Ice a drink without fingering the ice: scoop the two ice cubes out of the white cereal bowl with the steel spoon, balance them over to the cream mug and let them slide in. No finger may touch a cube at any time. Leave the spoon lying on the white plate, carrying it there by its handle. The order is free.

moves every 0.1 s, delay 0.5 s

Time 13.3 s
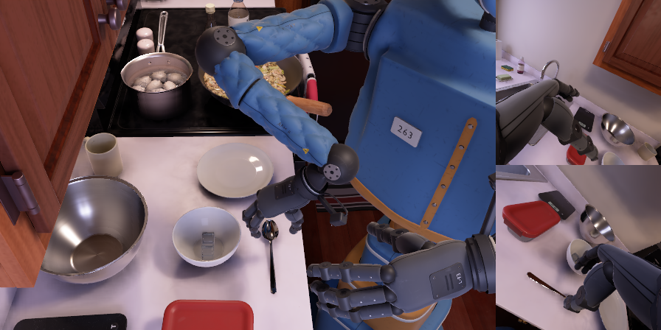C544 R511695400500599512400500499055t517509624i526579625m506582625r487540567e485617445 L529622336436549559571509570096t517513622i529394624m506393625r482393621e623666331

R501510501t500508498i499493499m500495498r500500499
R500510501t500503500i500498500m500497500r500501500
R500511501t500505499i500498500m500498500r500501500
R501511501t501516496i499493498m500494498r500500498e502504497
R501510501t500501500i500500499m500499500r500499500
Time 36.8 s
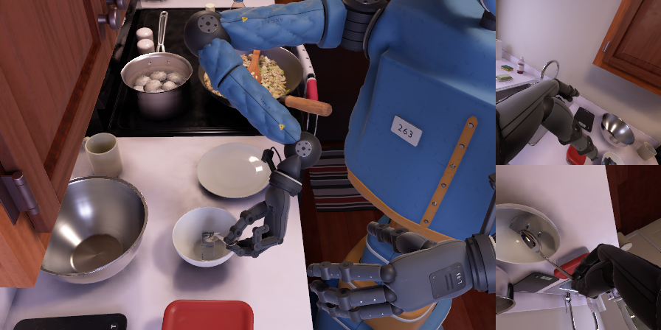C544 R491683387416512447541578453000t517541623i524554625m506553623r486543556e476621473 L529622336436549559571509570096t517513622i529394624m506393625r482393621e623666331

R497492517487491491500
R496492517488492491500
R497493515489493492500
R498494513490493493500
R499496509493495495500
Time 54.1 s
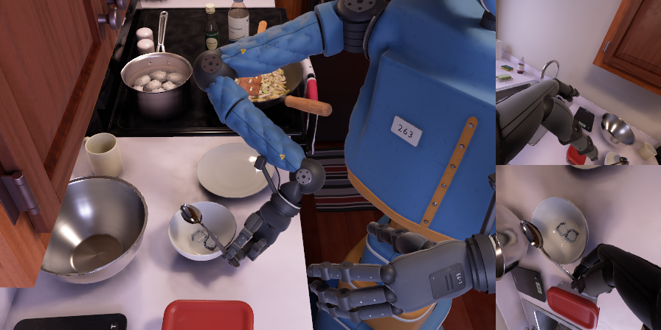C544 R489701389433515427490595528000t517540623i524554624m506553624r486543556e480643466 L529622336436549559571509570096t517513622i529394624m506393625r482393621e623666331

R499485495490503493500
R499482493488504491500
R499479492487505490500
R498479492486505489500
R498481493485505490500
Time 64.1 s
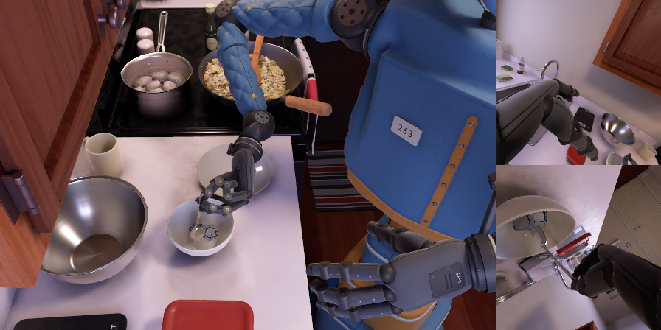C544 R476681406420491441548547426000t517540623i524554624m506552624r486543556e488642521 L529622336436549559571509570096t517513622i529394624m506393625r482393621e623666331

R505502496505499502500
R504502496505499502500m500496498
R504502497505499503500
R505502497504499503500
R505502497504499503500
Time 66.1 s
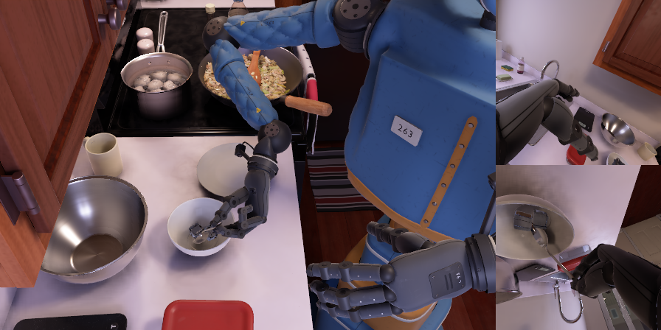C544 R483687397424497435540576449000t517540623i524555624m506551624r486543556e482645505 L529622336436549559571509570096t517513622i529394624m506393625r482393621e623665331

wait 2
R501498502500500500500
hold
R500497503499499499500
R500496504498499498500t501523490i498481491m500497499
R500495504498499498500
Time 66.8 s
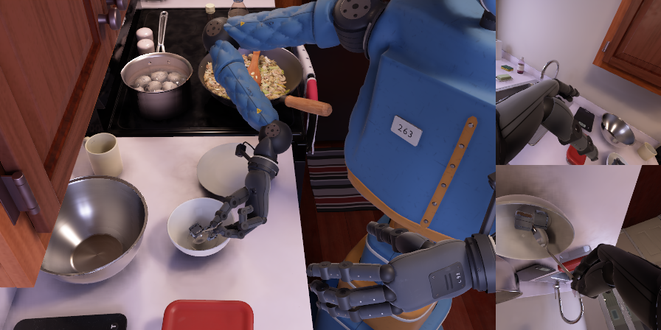C544 R483687397424497435540576449000t517540623i524555624m506551624r486543556e482645505 L529622336436549559571509570096t517513622i529394624m506393625r482393621e623666331

R500495504499498499500
R500496504499498499500
R500496504498499498500
R500496504498499498500
R500495503498498499500
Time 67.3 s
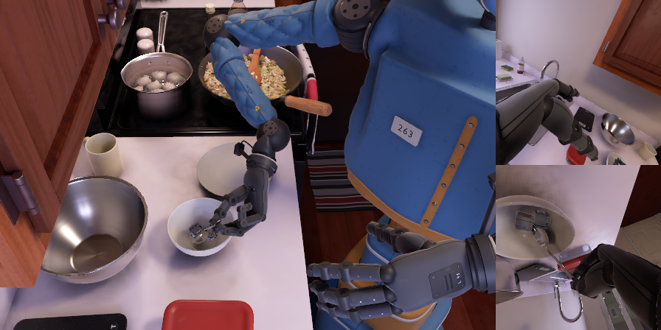C544 R483687398424497435542575448000t517540623i524555624m506551624r486543556e483644507 L529622336436549559571509570096t517513622i529394624m506393625r482393621e623666331

R500495504499498499500
R500496504499499498500
R500495503498499498500
R499495504498499498500
R500496504498498499500
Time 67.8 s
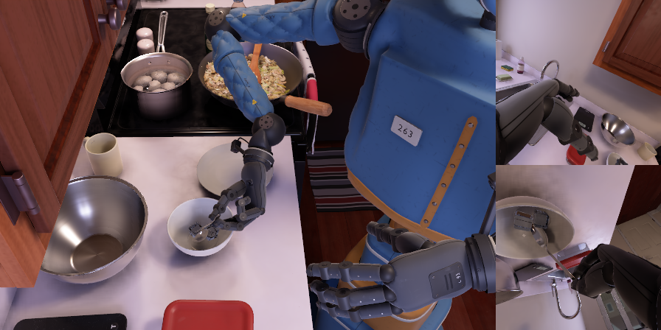C544 R482685399426497433546571447000t517540623i524555624m506552624r486543556e484642511 L529622336436549559571509570096t517513622i529394624m506393625r482393621e623666331

R500496504498498499500
R500496504499499498500
R500496503499499499500
R500496502499499499500
hold
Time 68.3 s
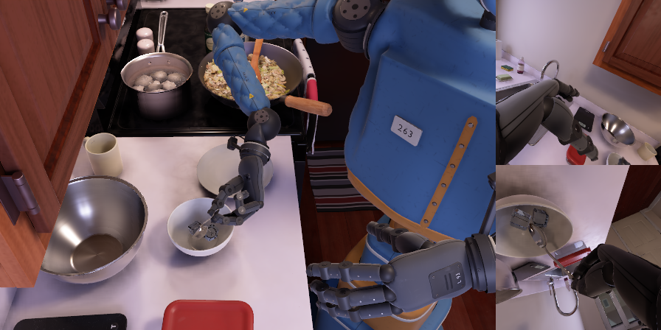C544 R482683401428498431550567445000t517540623i524555624m506552624r486543556e485640515 L529622336436549559571509570096t517513622i529394624m506393625r482393621e623666331

R501498502
hold
R501499501
hold
hold
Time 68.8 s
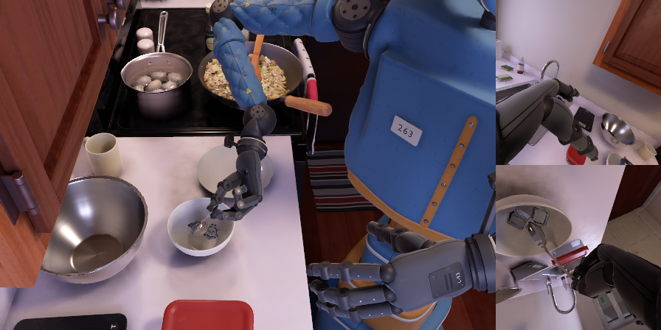C544 R481682402430498429554564445000t517540623i524555624m506552624r486543556e486638518 L529622336436549559571509570096t517513622i529394624m506393625r482393621e623666331

R501499500
R501499499
R500499498502501501500
R500499497503501502500
R501499497502502502500
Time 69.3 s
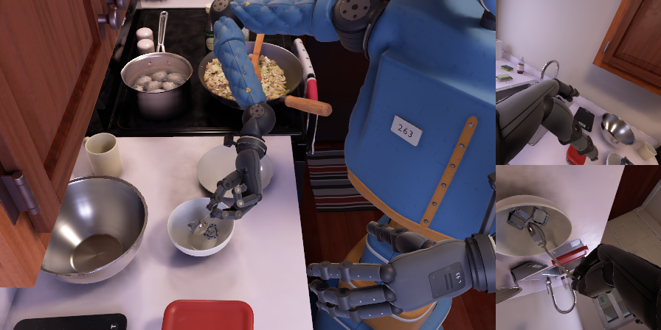C544 R481681403430498429554564445000t517540623i524555624m506552624r486543556e486638518 L529622336436549559571509570096t517513622i529394624m506393625r482393621e623665331

R501499497501504502500
R502499498500504503500t503522490m500495497
R502499499499504504500
R502498499499503503500
R501498500499502502500
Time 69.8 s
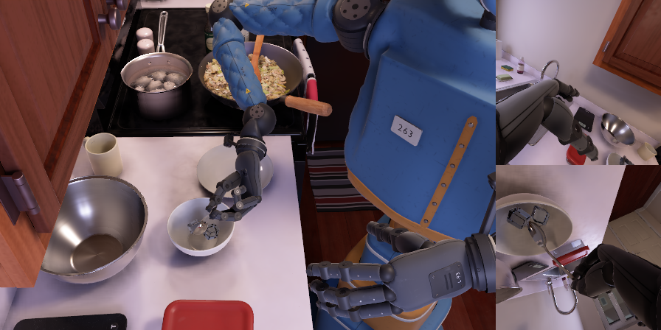C544 R481682402429498429552566446000t517540623i524555624m506552624r486543556e485638517 L529622336436549559571509570096t517513622i529394624m506393625r482393621e623665331

hold
hold
R501499499500502500500
R500499497500504500500
R498498495499506500500
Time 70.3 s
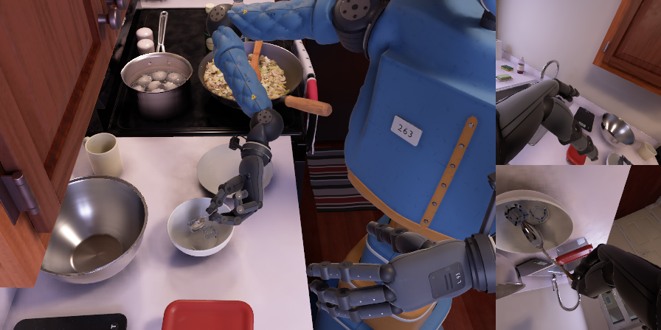C544 R481681400425494434545568442000t516541623i524554624m506553624r486543556e484641513 L529622336436549559571509570096t517513622i529394624m506393625r482393621e623666331

R496497493499508500500t504522491m500492497
R495497491500510500500e494507479
R494497490500511500500e495508474
R495498489499511500500
R495498489500511500500
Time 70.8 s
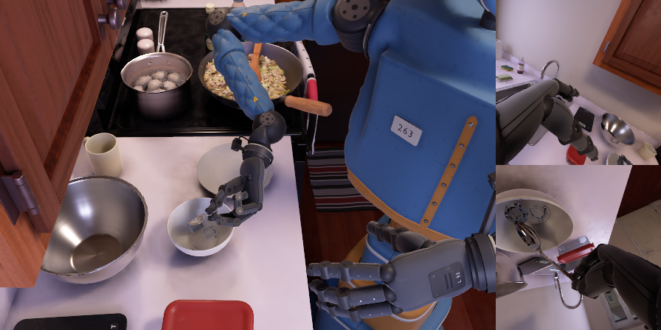C544 R480681400422494437543568440000t516541623i524554624m506554625r486543556e484643511 L529622336436549559571509570096t517513622i529394624m506393625r482393621e623665331

R496501491501509500500
R497503492502507500500
R499506492503506500500
R500507492503504500500
R500508493503503500500
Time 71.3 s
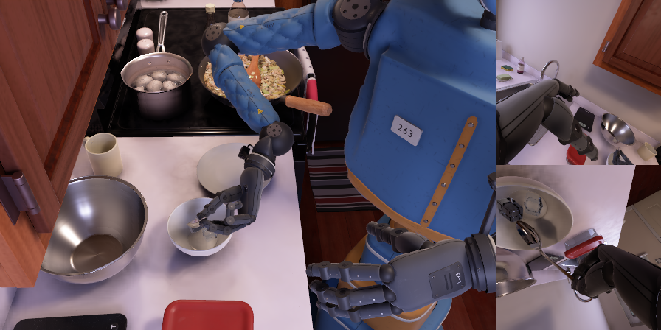C544 R476681395412493453531567432000t516540623i524553624m506553625r486543556e482648500 L529622336436549559571509570096t517513622i529394624m506393625r482393621e623665331

R500509494504503500500
R500510494505502500500
R501510495506501500500
R503510496507501502500
R505510498507500504500
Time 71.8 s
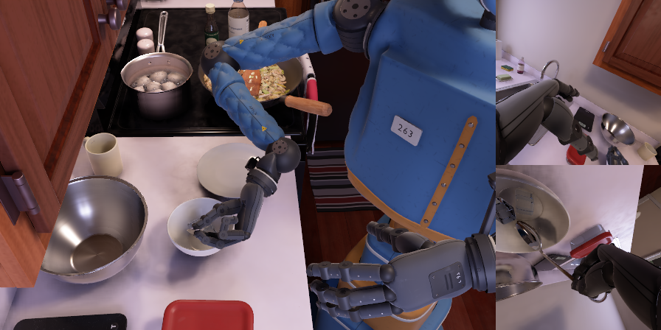C544 R474684391407495464522570432000t516540623i524553624m506553625r486543556e482652489 L529622336436549559571509570096t517513622i529394624m506393625r482393621e623665331

R506509499507500504500
R505507500507500504500
R504504500505500503500
R503502500503500502500
hold
